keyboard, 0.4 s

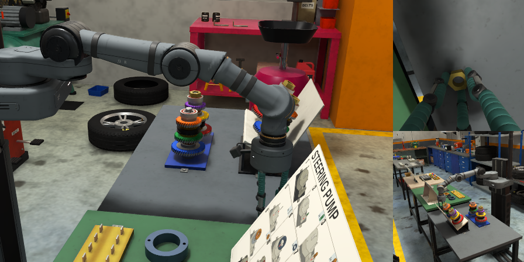R 193 606 944, 0 100 0, -39 0 92, 35. Base. Camera 583, 1 38 93, 100 -2 0

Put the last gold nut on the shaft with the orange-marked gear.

> a19 r33 w30 q12 x9
